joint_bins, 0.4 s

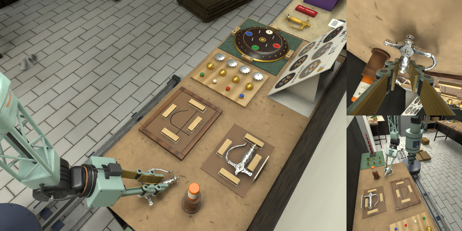R joints 47 54 128 -10 -53 -14, 636 -585 835, 63 -47 -62, 46 87 -19, 25. Torso joints 143. Base. Camera 424 -815 1666, 45 35 -82, 62 -79 0

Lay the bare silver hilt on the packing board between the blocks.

118 117 116 113 150 135 17 128 128 128 128
